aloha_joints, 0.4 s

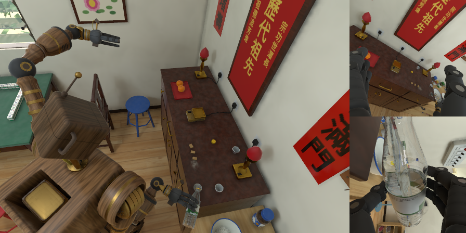R joints -27 -3 135 -84 -85 74, 290 -461 68, 8 -99 -11, -3 -12 99, 56, tips 0 -39 145, 23 34 146, 0 35 146, -23 35 146. L joints -16 144 72 40 60 -141, 664 356 585, 64 -73 -24, -55 -65 52, 126, tips 0 76 145, 23 -74 147, 0 -74 147, -23 -74 147. Torso joints 793. Camera -46 -501 1191, 55 33 -77, 56 -83 5
[-0.282, 2.513, 1.258, 0.701, 1.049, -2.462, 1.00, 0.000, 0.076, 0.145, 0.023, -0.074, 0.147, 0.000, -0.074, 0.147, -0.023, -0.074, 0.147, -0.477, -0.049, 2.349, -1.473, -1.489, 1.300, 0.45, 0.000, -0.039, 0.145, 0.023, 0.034, 0.146, 0.000, 0.035, 0.146, -0.023, 0.035, 0.146, 0.793]

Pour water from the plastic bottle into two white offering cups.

[-0.288, 2.516, 1.253, 0.706, 1.053, -2.465, 1.00, 0.000, 0.076, 0.145, 0.023, -0.074, 0.147, 0.000, -0.074, 0.147, -0.023, -0.074, 0.147, -0.475, -0.047, 2.349, -1.473, -1.493, 1.297, 0.33, 0.000, -0.020, 0.140, 0.023, 0.023, 0.144, 0.000, 0.024, 0.144, -0.023, 0.024, 0.144, 0.793]
